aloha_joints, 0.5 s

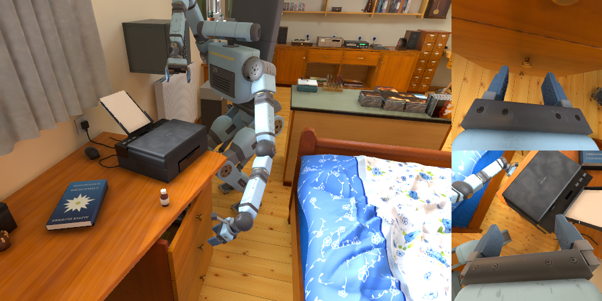R joints 154 -5 -137 114 70 10 -109, 461 124 752, 25 68 -69, 97 -23 12, 94. L joints 19 32 19 41 73 -73 82, 568 657 190, 53 -53 -67, -71 -71 0, 61. Torso joints 181. Camera 978 1384 1102, -47 -73 -50, -85 53 1
[0.331, 0.558, 0.333, 0.715, 1.277, -1.277, 1.424, 0.65, 2.693, -0.084, -2.389, 1.988, 1.224, 0.182, -1.908, 1.00, 0.181]

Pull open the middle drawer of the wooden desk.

[0.322, 0.558, 0.338, 0.740, 1.274, -1.284, 1.440, 0.65, 2.715, -0.096, -2.400, 1.985, 1.222, 0.207, -1.890, 1.00, 0.128]
